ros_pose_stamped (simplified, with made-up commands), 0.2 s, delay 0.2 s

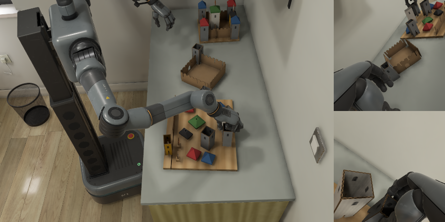R 553 -493 137, 0 -1 -100, 92 -40 0, 38, tips 17 19 124, 26 74 125, 6 74 124, -13 40 59. L 488 231 192, 1 0 -100, -67 74 0, 45, tips 17 -16 123, 26 -78 124, 6 -78 124, -15 -78 121. Base. Camera 155 -1202 1232, 13 63 -77, 95 -29 -8
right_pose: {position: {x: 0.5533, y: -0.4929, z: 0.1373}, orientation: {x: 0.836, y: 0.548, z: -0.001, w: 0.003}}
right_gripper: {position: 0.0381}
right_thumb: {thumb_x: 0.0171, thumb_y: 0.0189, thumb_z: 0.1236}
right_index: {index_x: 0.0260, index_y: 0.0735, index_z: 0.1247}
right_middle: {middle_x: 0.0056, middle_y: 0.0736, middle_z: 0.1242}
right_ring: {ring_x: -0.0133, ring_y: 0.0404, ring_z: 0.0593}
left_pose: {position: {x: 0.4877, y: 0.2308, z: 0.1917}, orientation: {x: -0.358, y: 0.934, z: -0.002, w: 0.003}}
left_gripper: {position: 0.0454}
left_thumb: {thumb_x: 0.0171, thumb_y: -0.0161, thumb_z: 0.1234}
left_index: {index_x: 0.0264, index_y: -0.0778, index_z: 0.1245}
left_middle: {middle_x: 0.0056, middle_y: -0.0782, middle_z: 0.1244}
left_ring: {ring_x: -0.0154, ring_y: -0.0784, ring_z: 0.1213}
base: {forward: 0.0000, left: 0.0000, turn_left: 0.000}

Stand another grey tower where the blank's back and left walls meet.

right_pose: {position: {x: 0.5530, y: -0.4922, z: 0.1410}, orientation: {x: 0.836, y: 0.548, z: 0.000, w: 0.003}}
right_gripper: {position: 0.0229}
right_thumb: {thumb_x: 0.0171, thumb_y: 0.0320, thumb_z: 0.1216}
right_index: {index_x: 0.0251, index_y: 0.0675, index_z: 0.1238}
right_middle: {middle_x: 0.0056, middle_y: 0.0675, middle_z: 0.1226}
right_ring: {ring_x: -0.0133, ring_y: 0.0414, ring_z: 0.0570}
left_pose: {position: {x: 0.4879, y: 0.2307, z: 0.1917}, orientation: {x: -0.358, y: 0.934, z: -0.002, w: 0.003}}
left_gripper: {position: 0.0456}
left_thumb: {thumb_x: 0.0171, thumb_y: -0.0158, thumb_z: 0.1234}
left_index: {index_x: 0.0262, index_y: -0.0780, index_z: 0.1245}
left_ring: {ring_x: -0.0156, ring_y: -0.0791, ring_z: 0.1213}
